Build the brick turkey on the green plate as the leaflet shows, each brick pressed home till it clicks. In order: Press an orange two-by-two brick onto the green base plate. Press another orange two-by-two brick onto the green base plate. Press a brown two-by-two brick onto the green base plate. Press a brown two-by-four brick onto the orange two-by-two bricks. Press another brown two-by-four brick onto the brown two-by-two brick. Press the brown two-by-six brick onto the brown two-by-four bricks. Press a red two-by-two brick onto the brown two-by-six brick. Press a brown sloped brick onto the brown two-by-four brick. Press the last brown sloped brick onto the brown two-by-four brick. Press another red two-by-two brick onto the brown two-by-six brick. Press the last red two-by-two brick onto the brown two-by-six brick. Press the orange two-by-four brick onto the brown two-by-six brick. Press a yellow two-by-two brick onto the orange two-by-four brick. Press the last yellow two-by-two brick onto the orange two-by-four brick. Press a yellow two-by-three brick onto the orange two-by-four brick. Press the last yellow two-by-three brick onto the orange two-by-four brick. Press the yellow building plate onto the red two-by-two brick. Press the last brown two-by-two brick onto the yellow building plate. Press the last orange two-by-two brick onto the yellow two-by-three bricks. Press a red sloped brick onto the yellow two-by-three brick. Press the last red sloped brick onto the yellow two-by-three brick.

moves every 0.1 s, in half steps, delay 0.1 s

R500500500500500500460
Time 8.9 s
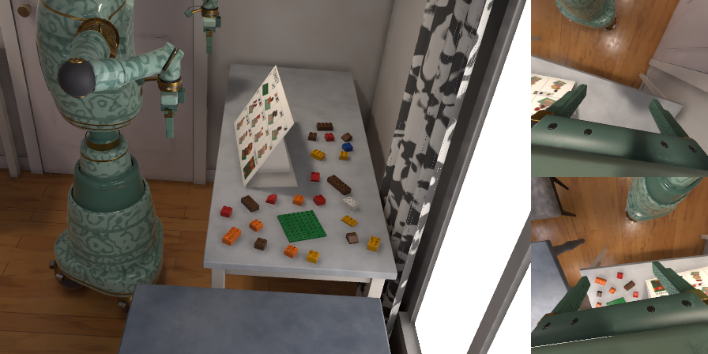C537 R447737624500600500491500600110e399673571 L462752802501600500492500600110e402699842

R510508509500482500460 L487494505
R526522522500454500466 L469484513
R541540537500440500500e574672513 L449476523
R553554552500438500500e588678540 L434470529
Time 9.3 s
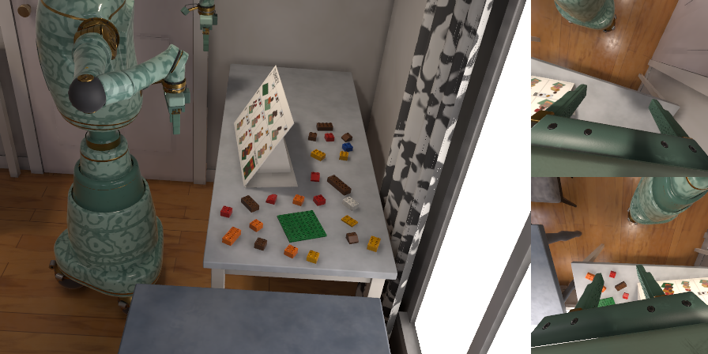C537 R451741628499600500469500595058e404683571 L457750804501600500492500600110e399697844

R559558565499436498500e590644561 L429468531
R554562573499434498500e579616572 L429468531
R545564579499432498500e566600577 L440474527
R538564582499432498500e554584579 L454480519
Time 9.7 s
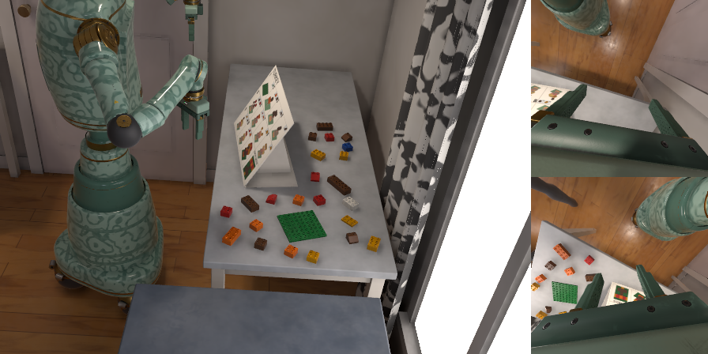C537 R463754642499600500427499569058e422716582 L442743811501600501492500600110e382688847

R530562585499434498500e547562574 L472488511499500503500
R523562588499434498500e539556575 L487494505
R516556582501432497500e526550569
R508546568501432497500e515540559 L500500500
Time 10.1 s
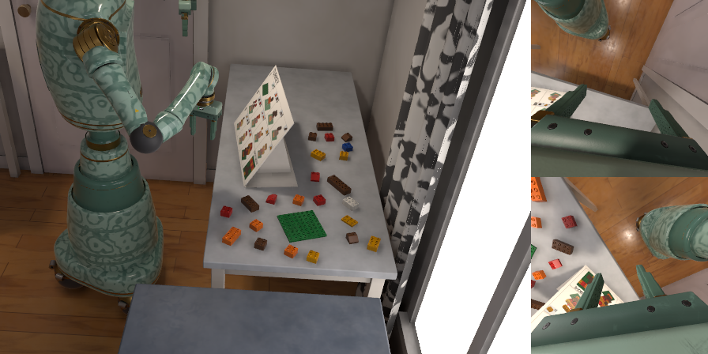C537 R469768661499600499403499524058e433732599 L437741813500600500492500600110e373683846

R502530547501448497500
R500512522501476497500
R500502504
hold
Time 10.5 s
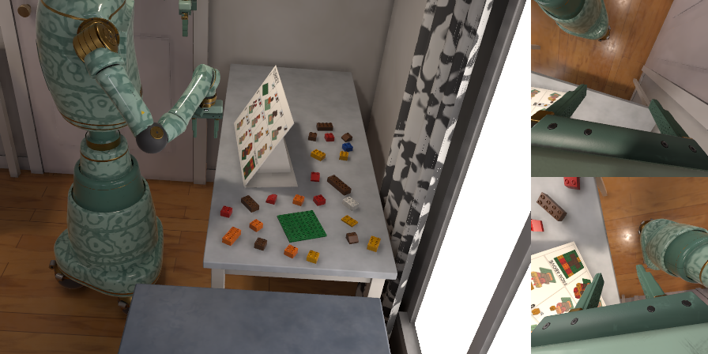C537 R470773669500600500400500494058e435738609 L437741813500600500492500600110e374683846

R499500498500500500500
hold
R500498500 B503499498
B506498495
B509498492
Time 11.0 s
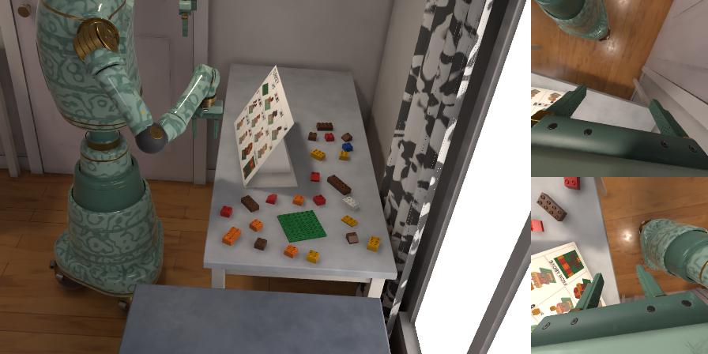C537 R470773668500600500400500494058e436738608 L438741813500600500492500600110e376683846

B513497489
B515496487
B517495485
B521494483
